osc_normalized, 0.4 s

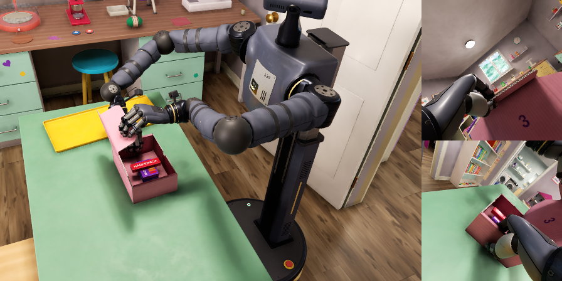R 515 -152 884, -4 21 -98, -22 95 21, 3, tips 15 38 124, 20 57 125, 5 55 125, -13 52 122, -28 53 109. L 582 -8 1096, 78 -2 -62, -62 2 -78, 0, tips 15 -41 124, 19 -54 125, 5 -54 125, -13 -52 122, -27 -50 109. Base. Camera 780 917 1853, -36 -67 -64, -91 42 7

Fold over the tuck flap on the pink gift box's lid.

[0.000, 0.000, 0.000, 0.000, 0.000, 0.000, 1.00, 0.000, 0.000, 0.000, 0.000, 0.000, 0.000, 0.000, 0.000, 0.000, 0.000, 0.000, 0.000, 0.000, 0.000, 0.000, 0.051, 0.004, -0.132, -0.003, -0.279, 0.016, 1.00, 0.000, 0.000, 0.000, 0.000, 0.000, 0.000, 0.000, 0.000, 0.000, 0.000, 0.000, 0.000, 0.008, -0.002, 0.001, 0.000, 0.000, 0.000]
